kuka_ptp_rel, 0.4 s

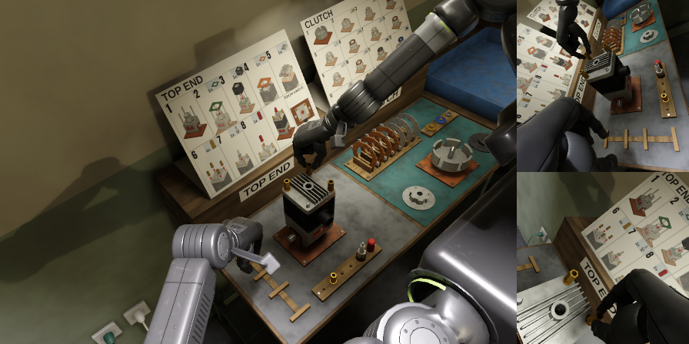R joints 132 16 -141 112 73 -25 77, 461 -36 1083, -1 -1 -100, 87 49 -1, 1, tips 15 37 124, 16 59 126, 6 45 63, -10 43 56, -22 42 51. L joints 103 81 -101 129 102 -54 -16, 339 237 1092, 0 0 -100, -50 87 0, 13, tips 15 -27 124, 15 -67 126, 7 -43 74, -10 -40 66, -21 -39 60. Torso joints 393. Base. Camera -42 435 1787, 58 -37 -72, -62 -78 -10

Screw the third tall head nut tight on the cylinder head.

R: PTP_REL {A1 -11.11, A2 -4.70, A3 16.84, A4 -5.70, A5 6.46, A6 -41.67, A7 32.31}
R: GRIP(0.0)
L: PTP_REL {A1 0.06, A2 0.06, A3 0.07, A4 -0.14, A5 0.25, A6 -0.12, A7 -0.22}
SET_torso({t1 -1.0})
